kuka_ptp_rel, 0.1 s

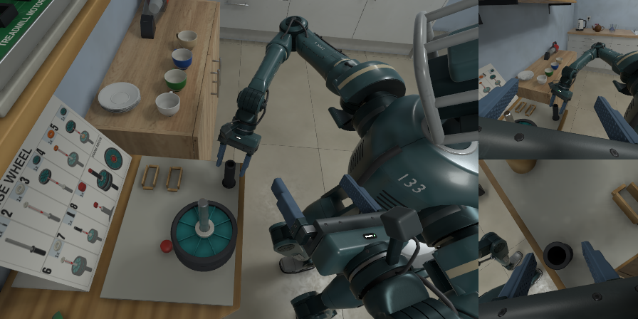R joints 78 81 -90 133 -102 53 3, 377 -231 897, 31 37 -87, 77 -63 1, 66. L joints 66 40 -17 122 -65 70 -19, 341 71 1266, 6 -97 -22, -97 -1 -24, 110. Torso joints 363. Base. Camera 527 253 1625, -20 -56 -80, -97 24 7

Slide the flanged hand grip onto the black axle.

R: PTP_REL {A1 -0.40, A2 -0.56, A3 -0.23, A4 -0.40, A5 -0.66, A6 -0.37, A7 0.32}
